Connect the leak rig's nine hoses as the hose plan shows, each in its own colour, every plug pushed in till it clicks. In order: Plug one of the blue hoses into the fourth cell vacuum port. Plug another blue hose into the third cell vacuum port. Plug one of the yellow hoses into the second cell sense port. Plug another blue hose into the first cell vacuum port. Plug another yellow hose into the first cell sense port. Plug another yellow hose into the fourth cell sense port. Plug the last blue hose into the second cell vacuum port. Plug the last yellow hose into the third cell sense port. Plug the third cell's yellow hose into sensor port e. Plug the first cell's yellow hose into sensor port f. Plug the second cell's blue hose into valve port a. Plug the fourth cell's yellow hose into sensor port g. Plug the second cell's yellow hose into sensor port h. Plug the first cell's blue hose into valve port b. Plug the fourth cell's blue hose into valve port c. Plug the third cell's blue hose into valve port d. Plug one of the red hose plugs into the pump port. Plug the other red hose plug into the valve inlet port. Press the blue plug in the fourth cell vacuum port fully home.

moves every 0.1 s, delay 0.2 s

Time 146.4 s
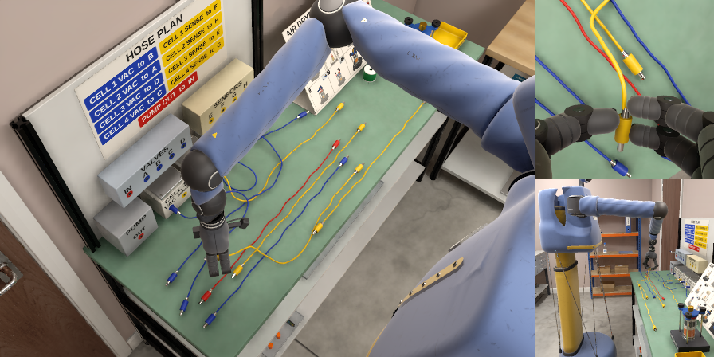C556 R470811399501600491512491401007t500483657i515511660m485515660e540682475

R488499542498529501500e526510517
R487505545498528501500e525514515
R484507545498525502500e519514511
R482509543499521502500e513512507
R482511536500514501500
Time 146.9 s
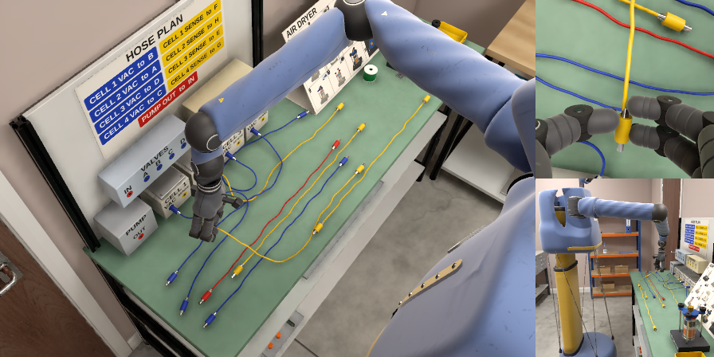C556 R464812420496599488464487408007t500483657i515511660m485515660e554686485

R482512528500506501500
R484512519
R488511513501500501500
R493507507
R497502502
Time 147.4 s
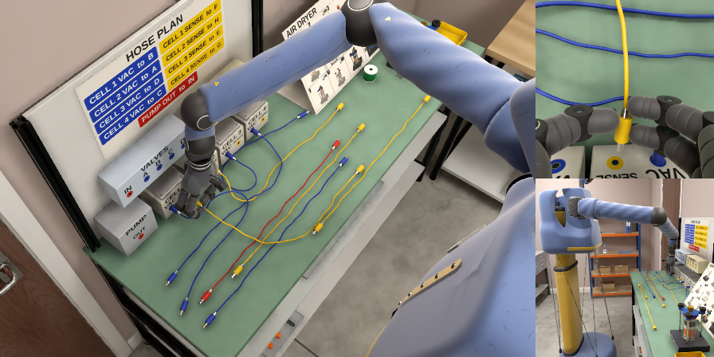C556 R453819441491599487441484421007t500483657i515511660m485515660e556692486

hold
R500499498
hold
hold
hold
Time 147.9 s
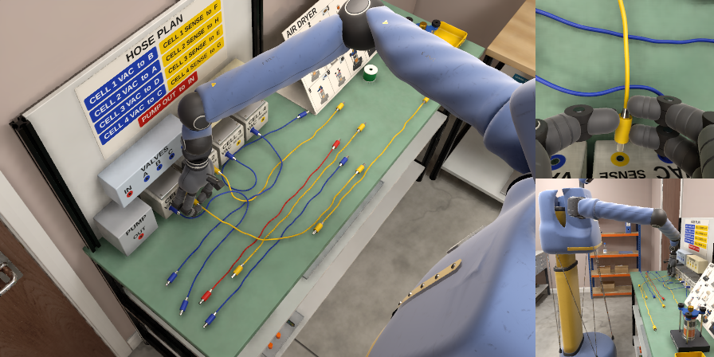C556 R451821443490599488441484421007t500483657i515511660m485515660e555693485

R498499501501497500500t500508497i500493497m500493497
R495499504501495500500
R494498504500496500500t500508496
R496499502t500505498i500494498m500494498
R496499502i500494497
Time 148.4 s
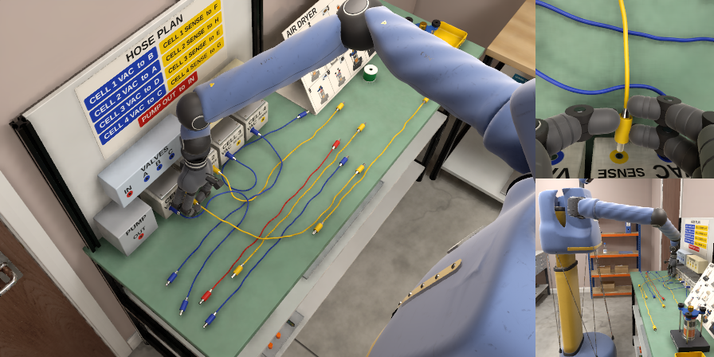C556 R450821444491599488444485418006t500484658i515511660m485515660e554692484

R497499502m500494497
R498498501t500506498
Rt500507497i500493497m500493497
Rt500508496i500492496m500492496
Rt500509496
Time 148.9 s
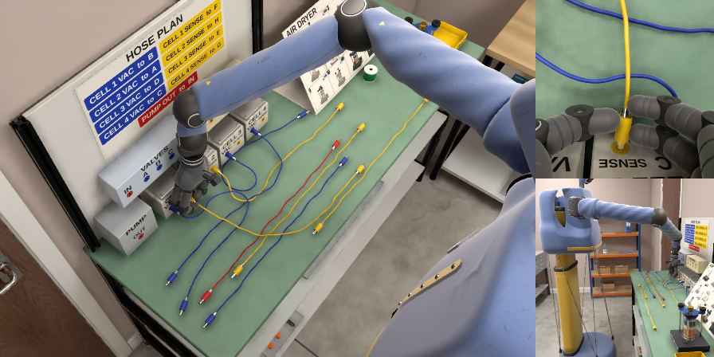C556 R448821446491599487445484418006t500484658i515511661m485515661e552692483

hold
Rt500510495i500491495m500491495
R498498500500500499500t500515491i500486492m500486492
R497498501499500498500t500517490i500485491m500485491
R495498503
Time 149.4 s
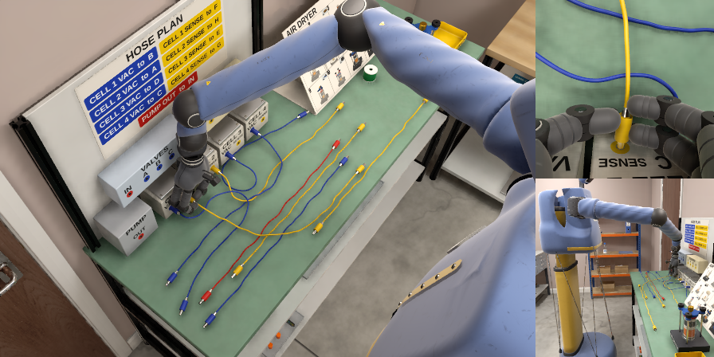C556 R448821446491599487445485418006t500484658i515511661m485515661e552692483

R494498504i500484491m500485491
R494498504
R493498504500499500500
R493498504
hold
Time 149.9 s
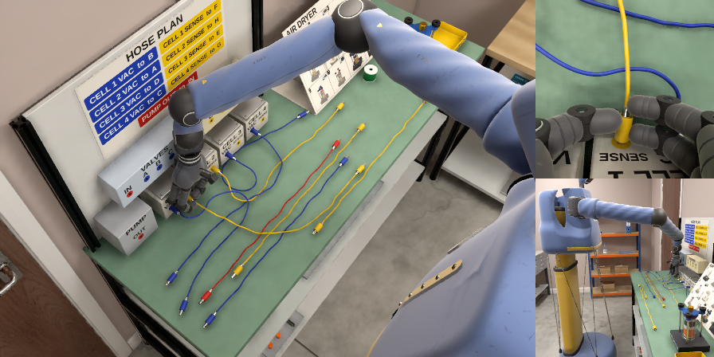C556 R447821447493599486445485418004t500486658i515511661m485514661e551693482

hold
R498498500t500515491i500485491m500485492e497497498
R499498499t500508495i500493495m500492495
R499498499t500499499i500503498m500500498
R500496498t500494501i500508499m500505499
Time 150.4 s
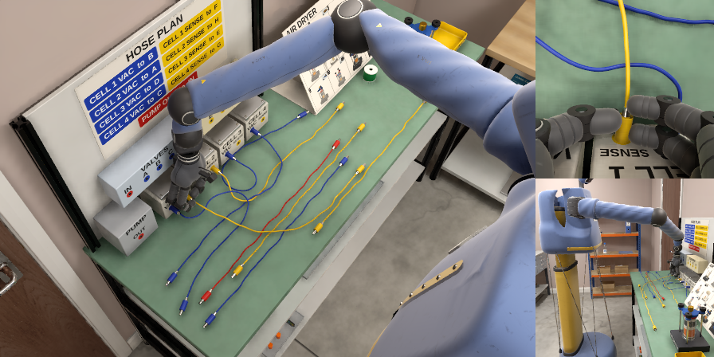C556 R446821448492599486446484417004t500486658i515511661m485514661e550692482

R504487495t500494501i500508499
R510478491t500494501m500505500
R524475485500502500500t500498501i500503501m500502501
R538477482501504500500
R548484496501508499500t500501500i500500501e537494522
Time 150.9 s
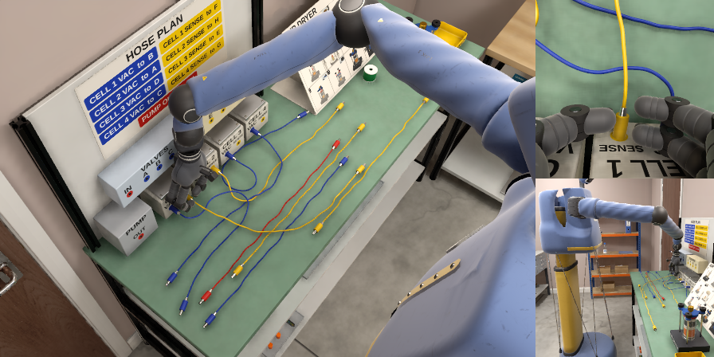C556 R448816446492599486446484417017t500479658i515519659m485519660e552689484

R554492514500511499500i500499500e546495525
R555498527500514498500
R553500532501516498500
R551500534501518498500
R551500533501519498500e553499517
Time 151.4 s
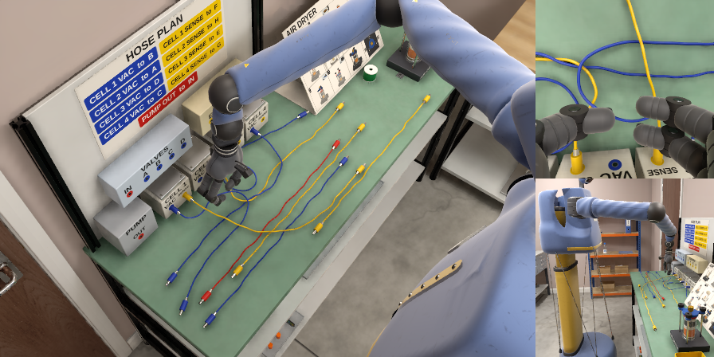C556 R474810449491599490433486427018t500479658i515520660m485520660e575685496

R551500533501520498500e552499514
R550499533501521498500e550500511
R550499533501521497500e549498509
R551500534501521497500e550499507
R550500533501521497500e550500505
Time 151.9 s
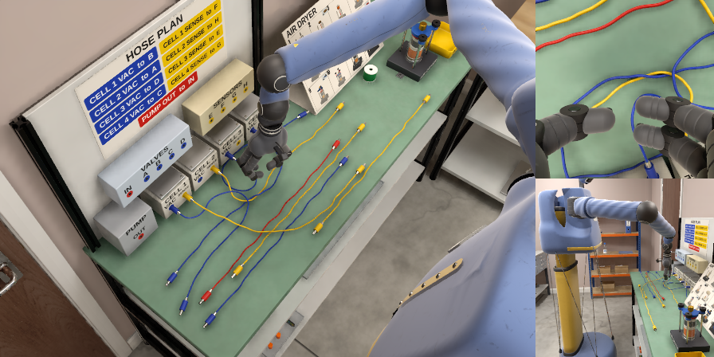C556 R501810468491599495411489456018t500479658i515519660m485520660e604685505

R551500534501523497500e550500503
R550500534501522497500e548500501
R551499534501521497500e547499499
R551499534500521497500e548496498
R550499534500520498500e547496496
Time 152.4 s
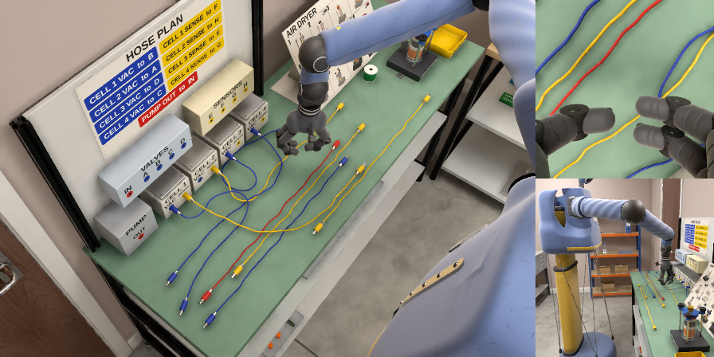C556 R529811487494600499400494496018t500479658i515519660m485520660e632684508

R550499534500519498500e546499494
R549499533500517498500e541498493
R547500531500515498500e536497493
R543499529500513498500
R537499524500509498500
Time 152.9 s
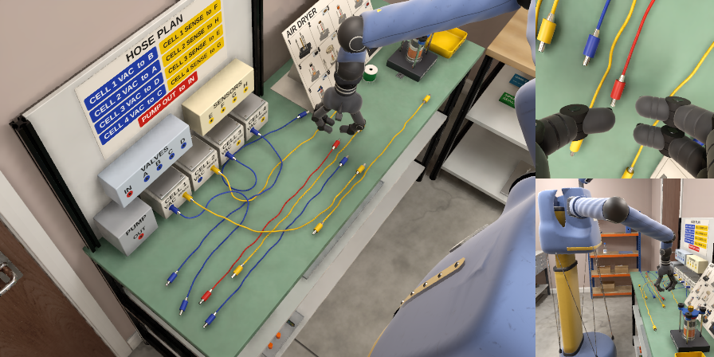C556 R556811507498600500405498532018t500479658i515519660m485520660e657682505

R531498521500507499500
R524499516500505499500
R519499512501503499500
R510499506
hold
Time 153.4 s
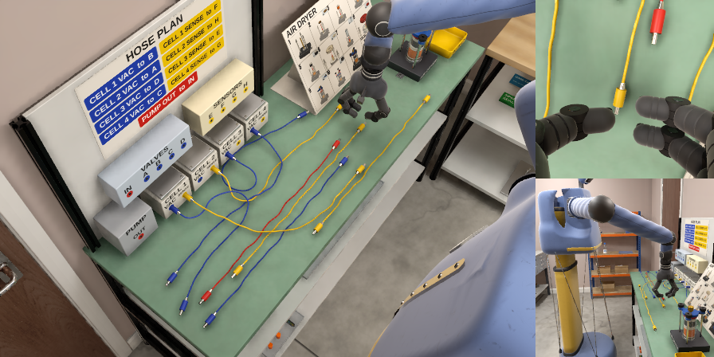C556 R575811520500600500412500548018t500479658i515519660m485520660e672681501

R500498498
R500498498500501500500
hold
R500498498500500500500
hold
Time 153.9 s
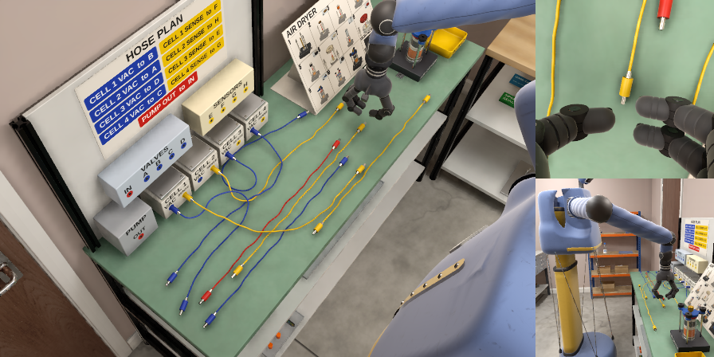C556 R578811522500600500413500549018t500479658i515519660m485520660e675681501

hold
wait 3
R495511493t500498500i500502500m500501500
R491524487e485509504
R490530487
R493527490
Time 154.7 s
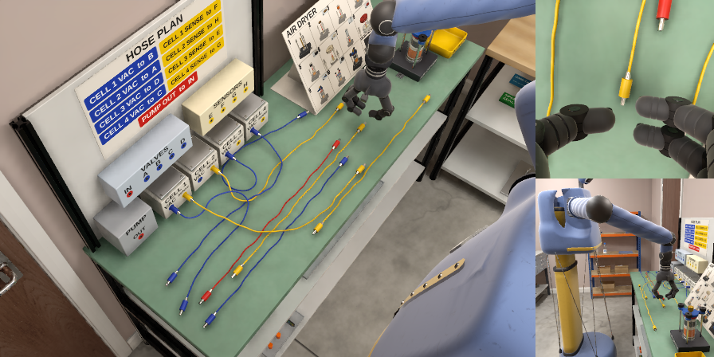C556 R577813521500600500413500549018t500479658i515519660m485520660e673682501

R497523493
R498515496
R500507498
hold
Rm500501500
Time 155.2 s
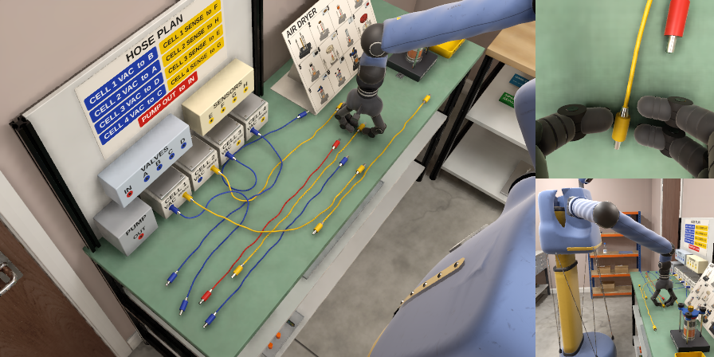C556 R574827517501600500413501549021t500477659i515521660m485521661e667688503

hold
Rt500505500i500496500m500496500
hold
Ri500496500m500495500
Rt500503500i500496500m500495500
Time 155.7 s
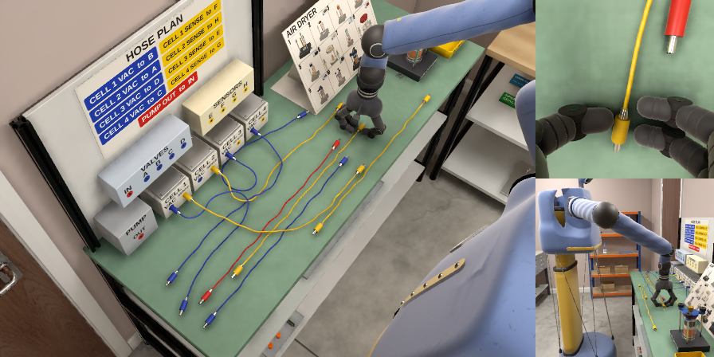C556 R574828517500600500413500549017t500479658i515520660m485519660e667688502

Rt500503501i500496501
Rt500498501i500496501m500496501
Ri500496500m500501500
Ri500495500
Ri500495500
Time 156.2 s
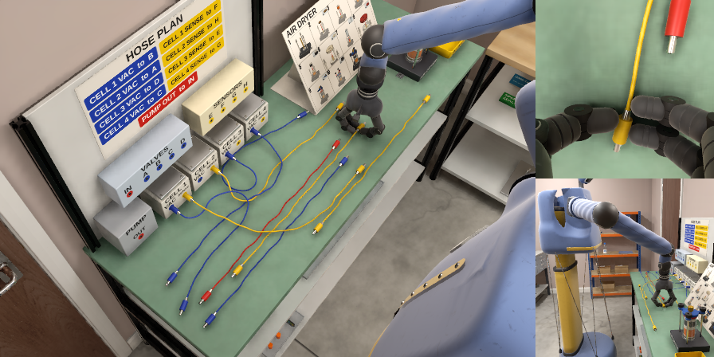C556 R574828517500600500413500549010t500482659i515515660m485514660e667688502

Rt500499500i500495500
Ri500495500
Ri500495500
Ri500495500
Ri500495500
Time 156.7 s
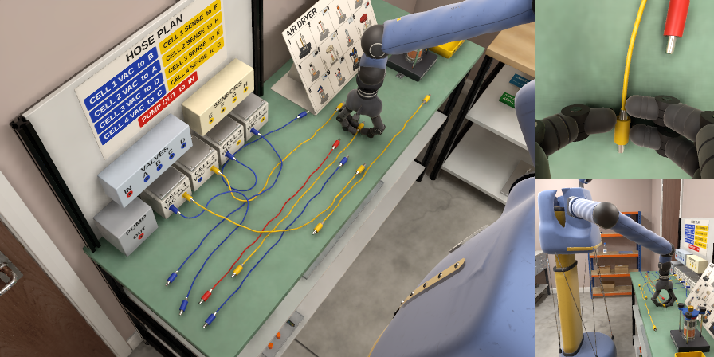C556 R574828517500600500413500549010t500480658i515509660m485516660e667688502

Rt500503500i500499500m500499500
Rt500505498i500498498m500497499
Rt500508497i500496497m500495498
hold
R501498498500499500500
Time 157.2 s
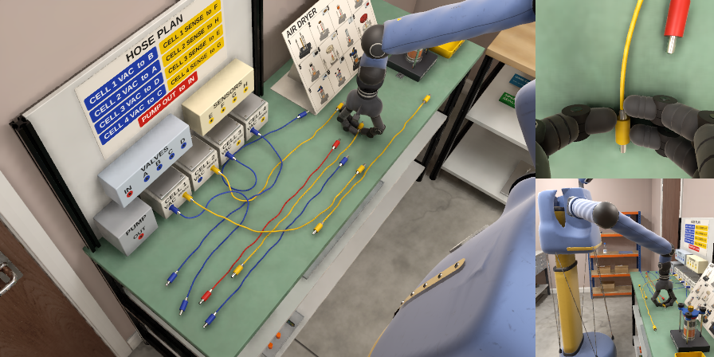C556 R574828517500600500413500549008t500481658i515508660m485516660e667688502

R500489498m500495498
R495477498500497500500
R483468496501489501500e494486503
R472466493501480502500e486485505
R464473492501474502500e479492506
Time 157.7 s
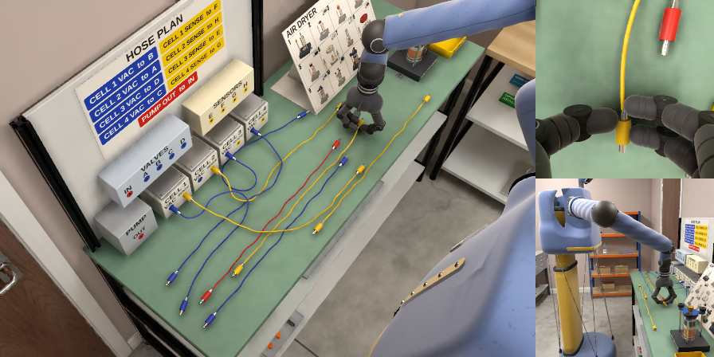C556 R572822517499600500411499545007t500482658i515508660m485515660e668686502

R462482492501472502500e476497506
R464490492500472503500e477499505
R465494493500472503500e475499505
R466496493500472503500e473499505
R465497493500472503500e475501504
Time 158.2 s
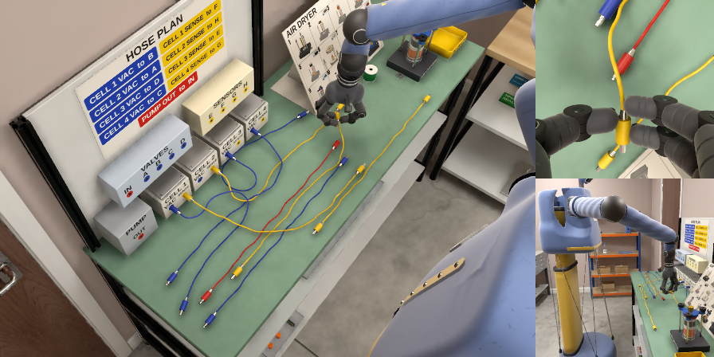C556 R553812513494600500400494497007t500482658i515508660m485515660e658681505

R465498494499472504500e472499504
R464500493498471503500e467501504
R461501495499471503500e463502503
R458503496499472503500
R457506499499475503500
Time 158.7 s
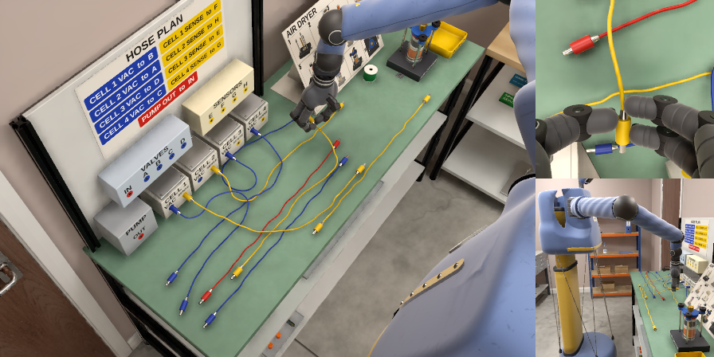C556 R536812510491599494413489451007t500482658i515508660m485515660e642680508

R458510501499480502500
R463511504499488501500
R471512505
R480511506
R487509506e482506497
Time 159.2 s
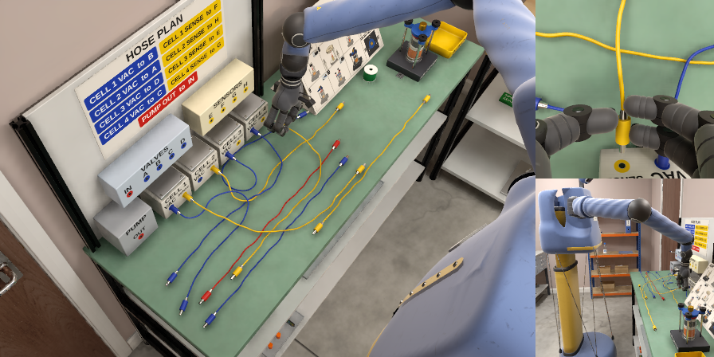C556 R512817511491599487441484421007t500482658i515508660m485515660e619683507

R494505503
R498500500
hold
hold
hold
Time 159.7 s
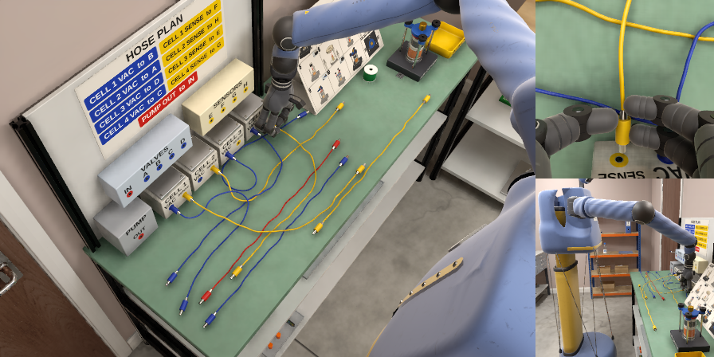C556 R507821514491599487441484421007t500482658i515508660m485515660e611685506

hold
R501499499
hold
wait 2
R498498500500502500500t500508496i500493496m500493497
R496497502500504499500t500509496i500492496
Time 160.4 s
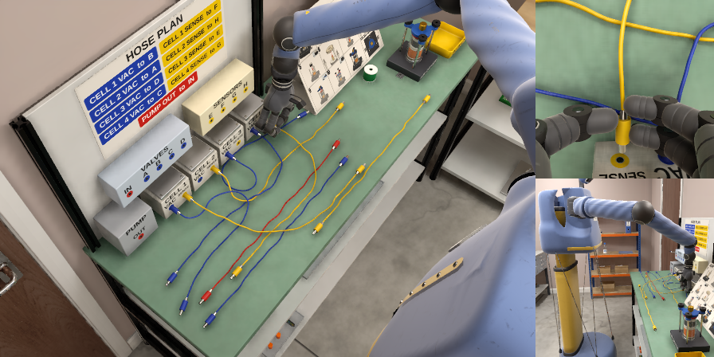C556 R507821514490599488441484421007t500482658i515508660m485515660e611685506

R495497503
R495498502500501500500m500493497
R496498502t500506497i500494497m500495498
R497498502
hold
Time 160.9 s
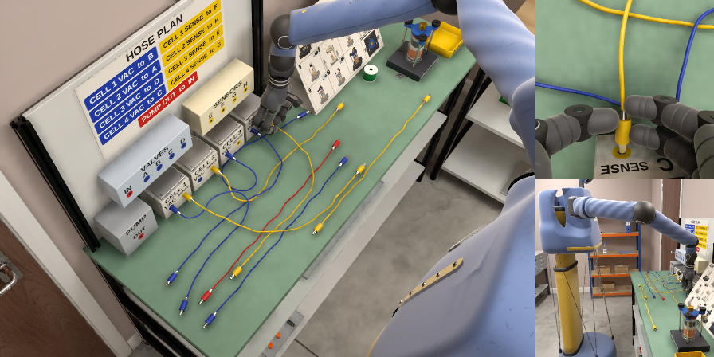C556 R505821515490599488438484423006t500483658i515508660m485515660e609685506

Rt500507497i500493497m500494497
R499498499t500508496i500492496m500493496
Rt500509496
Rt500511494i500490494m500490495
R498497501500497499500t500516490i500486491m500486492
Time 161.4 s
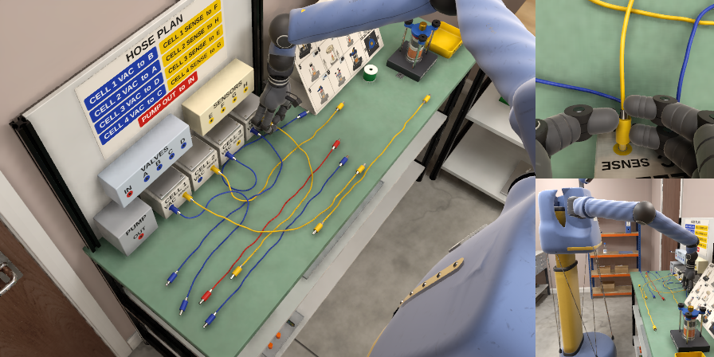C556 R504821516490599488438484423006t500483658i515508660m485515660e608686506

R496497502499495499500t500517490i500485491m500485492
R495497503i500485491
R494497503500499499500t500517490
R494497503
R493497504
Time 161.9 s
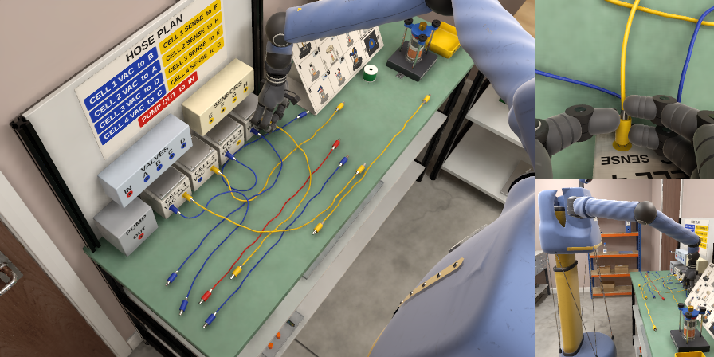C556 R503821517492599486441484421004t500484658i515508660m485514660e605685505

hold
hold
R495498502
hold
R497497501500500500500
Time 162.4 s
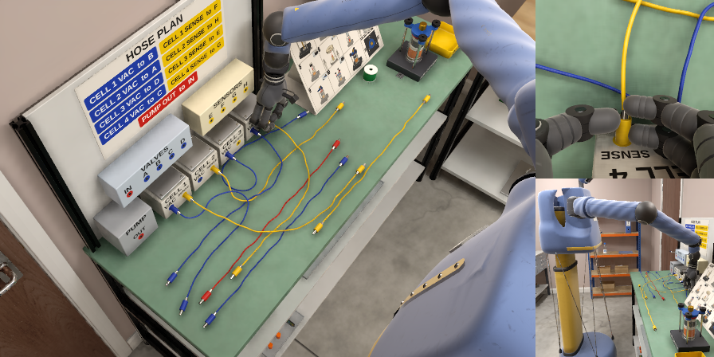C556 R502821518493599486441485421004t500484658i515508660m485514660e603686505

R498497500t500512493i500491494m500490494
R500497499t500503498i500502498m500498498
R500497498t500496501i500510500m500504500
R500496498t500495501i500511500m500505500
R504487495t500495501i500510500m500505500
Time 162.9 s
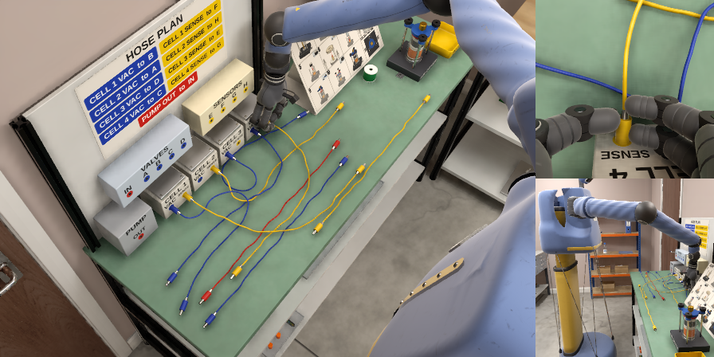C556 R502821518492599486442484420006t500484658i515510660m485515660e604685505

R510477491500501499500i500505500m500504500
R523474482500506499500t500499500i500501500m500502500e527487505
R534477474501511499500i500499500m500499500e542490505
R540486474501519499500m500499500e548499504
R539493478501526498500t500501500e542503502
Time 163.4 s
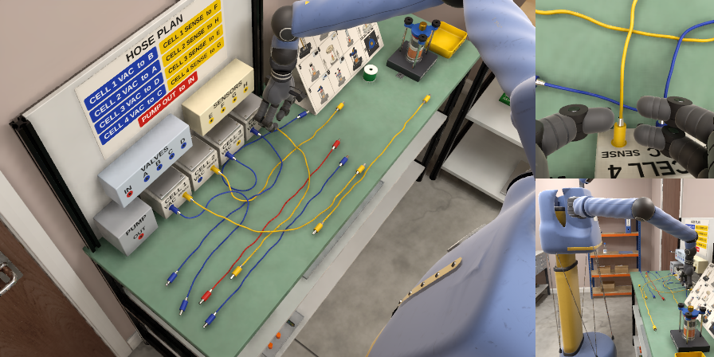C556 R509813513492599488437485424019t500479659i515520660m485520660e612681507

R536499481501529497500
R531499483501529497500
R530501484501529497500
R530500485501529497500
R530500486501529497500e521504498
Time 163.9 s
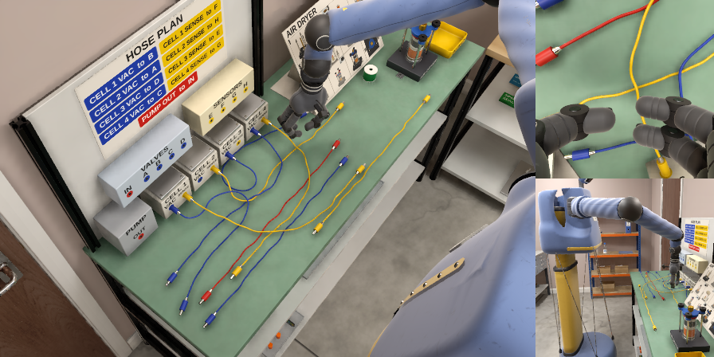C556 R529810502491600495408490463017t500479659i515520660m485519660e635681508

R531500486501529497500e519501498
R531500485500528497500
R532501485499528496500
R534501485499527496500
R534500485499524497500
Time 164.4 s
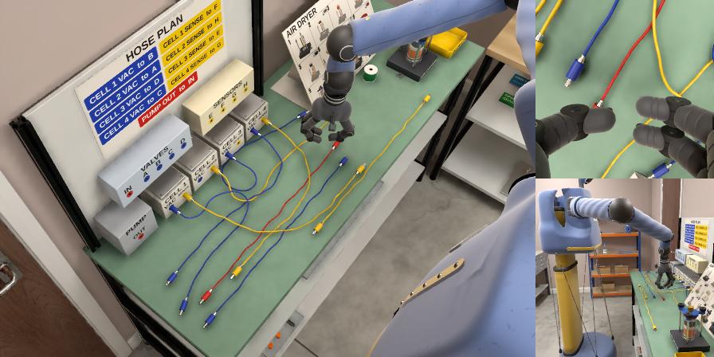C556 R546811495495600500402495517017t500479659i515520660m485519660e648683507

R530500486500517498500
R522500489500510499500e516498497
R511500494e508499498
R503499497499501499500e503502499
hold
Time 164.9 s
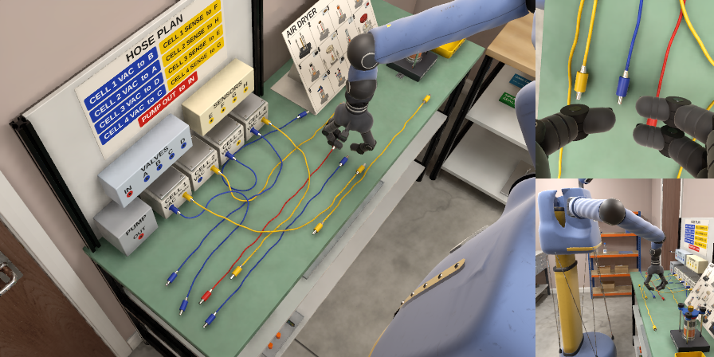C556 R561812489499600501412499547017t500479659i515519660m485519660e659684505

hold
R495508493500491500500t500498500i500502500m500502500
R491518487501483500500
R491523487501483500500
R493522490500486500500e486510501
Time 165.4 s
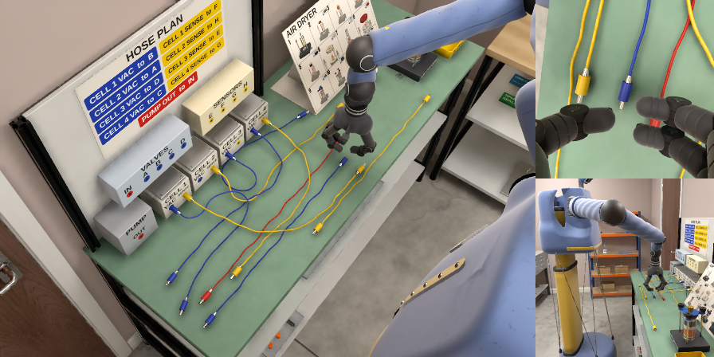C556 R560815487500600500408500540019t500479659i515520660m485520660e659685505

R496519493500492500500e489506501
R499513498e497506500
R497508501500498500500
R496504502500496500500
R496504501
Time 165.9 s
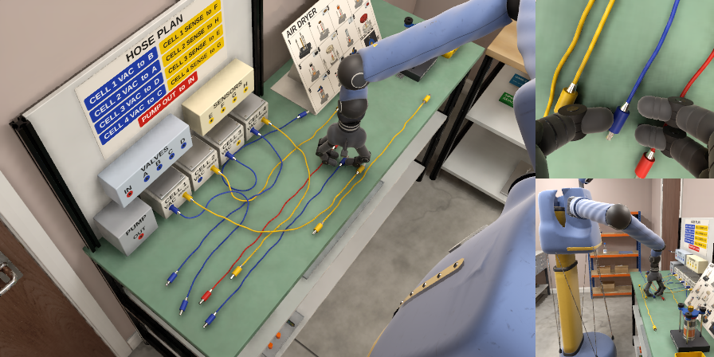C556 R558825484500600500403500524021t500478659i515521660m485521660e651690506

R499506499
hold
hold
hold
Rt500502500i500499500m500499500
